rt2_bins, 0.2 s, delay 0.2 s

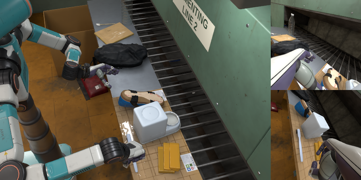R 460 -480 124, 6 -17 -98, 79 61 -6, 7, tips 17 29 104, 18 67 105, 7 36 87, -9 31 78, -18 32 70. L 470 -42 170, 70 -45 -56, -52 -85 4, 93, tips 15 10 122, 21 -103 119, 4 -105 123, -13 -106 119, -28 -102 98. Camera 340 -956 1107, 17 64 -75, 97 -25 1

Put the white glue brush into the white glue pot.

0 131 128 109 158 138 91 235 128 128 128 128 128 128 128 128 128 128 128 128 128 128 128 125 123 119 130 128 131 0 128 128 128 128 128 128 128 128 128 128 128 128 128 128 128
